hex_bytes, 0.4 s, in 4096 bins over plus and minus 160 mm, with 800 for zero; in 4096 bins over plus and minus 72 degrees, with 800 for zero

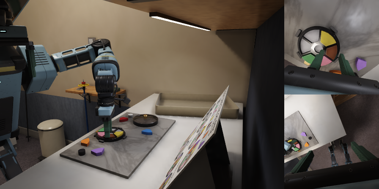R -342 81 493, 0 100 0, -63 0 -78, 110. L -148 371 768, 1 100 -1, 0 -1 -100, 44. Base. Camera 1200, 0 26 96, 100 1 0

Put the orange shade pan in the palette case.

8008008008008008000006378C1789803801BA39A2800800800
